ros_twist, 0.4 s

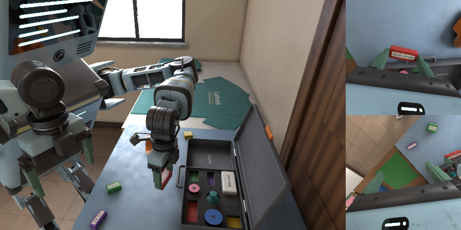R 412 -130 243, 0 0 -100, 0 100 0, 110. L 483 119 72, -1 1 -100, -21 98 1, 71. Base. Camera 818 -294 603, -51 70 -50, 81 59 0

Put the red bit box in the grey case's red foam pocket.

right_twist: {linear: {x: 0.000, y: 0.000, z: 0.000}, angular: {x: 0.00, y: 0.00, z: 0.00}}
right_gripper: {position: 0.110}
left_twist: {linear: {x: 0.191, y: -0.033, z: 0.042}, angular: {x: 0.01, y: 0.00, z: 0.46}}
left_gripper: {position: 0.062}
cmd_vel: {linear: {x: 0.000, y: 0.000}, angular: {z: 0.000}}
